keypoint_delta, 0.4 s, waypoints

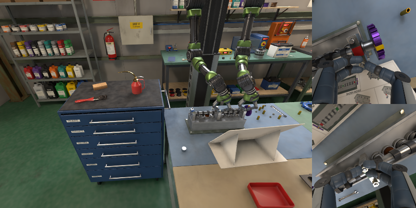R 448 648 859, -1 100 1, -92 -1 40, 3, tips 0 -12 127, 12 7 129, -12 10 131. L 636 647 868, -1 100 0, 92 1 -39, 2, tips 0 9 129, 12 -11 130, -12 -8 130. Base. Camera 802, -1 56 83, 100 2 0

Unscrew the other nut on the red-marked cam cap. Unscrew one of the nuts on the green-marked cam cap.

R500498504496501519509501478t500505498i500493497m500492495 L499500504496500519509500480t500492495i500507497m500506497 B500500500
